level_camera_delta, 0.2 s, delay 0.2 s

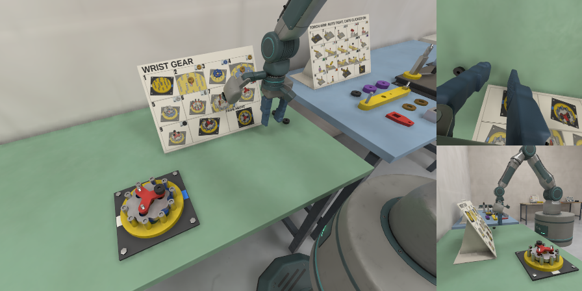R 156 420 562, -1 100 0, -96 -1 -29, 36. Camera 499, -2 69 72, 100 4 0

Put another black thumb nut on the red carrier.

R579524565500457499500
